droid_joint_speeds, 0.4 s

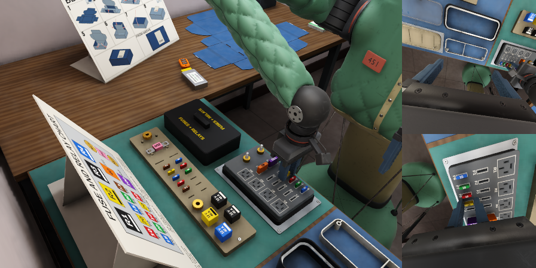R joints 119 22 -119 123 -75 63 2, 568 28 51, 0 -1 -100, 100 -2 0, 24. L joints 116 60 -92 120 -69 101 -118, 615 283 279, 0 0 -100, 0 -100 0, 110. Torso joints 466. Camera 1098 323 686, -47 -57 -68, -79 61 3

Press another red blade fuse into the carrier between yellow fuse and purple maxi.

[0.02, 0.01, 0.02, 0.00, 0.03, 0.02, -0.01, 0.78, 0.00, 0.00, 0.00, 0.00, 0.00, 0.00, 0.00, 0.00, 0.000]
